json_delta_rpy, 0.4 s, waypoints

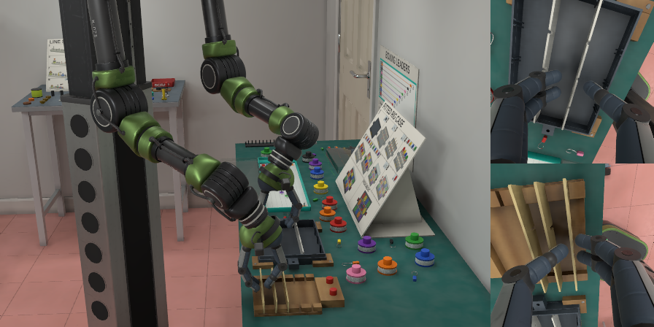R 488 -259 39, 0 0 -100, -86 -51 0, 9, tips 0 -14 145, 12 12 147, -12 12 147. L 410 -7 64, 13 -7 -99, -76 -64 -6, 26, tips 0 22 146, 12 -21 147, -12 -21 147. Base. Camera 1071 -1347 721, -47 83 -32, 87 48 -3

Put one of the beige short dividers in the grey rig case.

{"right": {"position": {"x": -0.2, "y": 0.2, "z": -4.7}, "rotation": {"roll": -0.1, "pitch": -0.1, "yaw": 0.0}, "grip": 0.00, "thumb": {"thumb_x": 0.0, "thumb_y": 7.0, "thumb_z": 0.0}, "index": {"index_x": 0.0, "index_y": -7.3, "index_z": 0.1}, "middle": {"middle_x": 0.0, "middle_y": -8.6, "middle_z": 0.0}}, "left": {"position": {"x": -40.2, "y": 130.8, "z": 32.3}, "rotation": {"roll": 4.0, "pitch": 5.7, "yaw": 33.7}, "grip": 0.22, "thumb": {"thumb_x": 0.0, "thumb_y": 1.1, "thumb_z": 0.1}, "index": {"index_x": 0.0, "index_y": -1.3, "index_z": 0.0}, "middle": {"middle_x": 0.0, "middle_y": -1.3, "middle_z": 0.0}}, "base": {"forward": -0.2, "left": 0.5, "turn_left": -0.1}}
